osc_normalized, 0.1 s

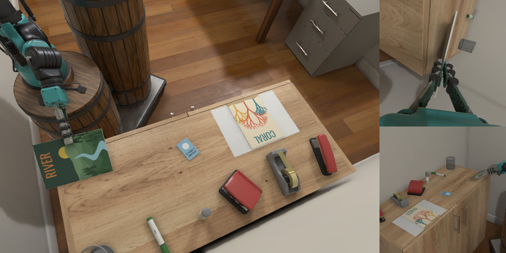R 454 287 72, 65 56 -51, 39 33 86, 2. Camera 604 706 782, -44 -10 -89, -37 92 9

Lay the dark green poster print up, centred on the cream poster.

[0.005, 0.006, 0.037, 0.000, 0.000, 0.000, 1.00]
